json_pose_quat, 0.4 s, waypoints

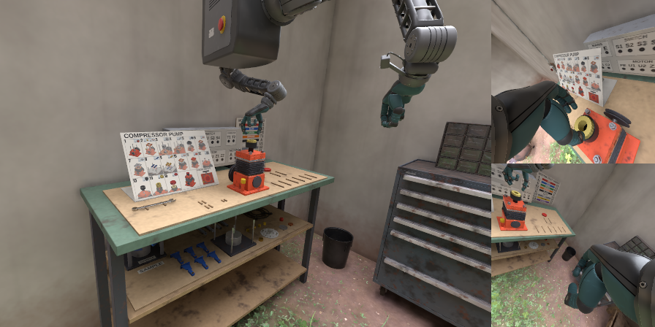R 295 -379 382, 0 1 -100, 65 76 0, 7, tips 17 31 106, 18 62 107, 7 44 74, -10 40 66. L 182 211 299, 1 -1 -100, 97 -24 1, 47, tips 16 -16 124, 24 -77 125, 6 -78 126, -10 -40 63. Base. Camera -367 -807 425, 45 86 -24, 89 -44 6
{"right": {"position": [0.295, -0.379, 0.382], "rotation": [0.002, -0.345, -0.939, -0.003], "gripper": 0.007, "thumb": [0.017, 0.031, 0.106], "index": [0.018, 0.062, 0.107], "middle": [0.007, 0.044, 0.074], "ring": [-0.010, 0.040, 0.066]}, "left": {"position": [0.182, 0.211, 0.299], "rotation": [0.004, 0.787, 0.617, 0.000], "gripper": 0.047, "thumb": [0.016, -0.016, 0.124], "index": [0.024, -0.077, 0.125], "middle": [0.006, -0.078, 0.126], "ring": [-0.010, -0.040, 0.063]}, "base": [0.000, 0.000, 0.000]}

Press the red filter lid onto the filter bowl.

{"right": {"gripper": 0.006, "middle": [0.007, 0.044, 0.073]}, "left": {"position": [0.184, 0.213, 0.304], "rotation": [0.003, 0.782, 0.623, 0.001], "gripper": 0.051, "thumb": [0.015, -0.011, 0.124], "index": [0.023, -0.083, 0.125], "middle": [0.006, -0.083, 0.126], "ring": [-0.010, -0.040, 0.066]}}
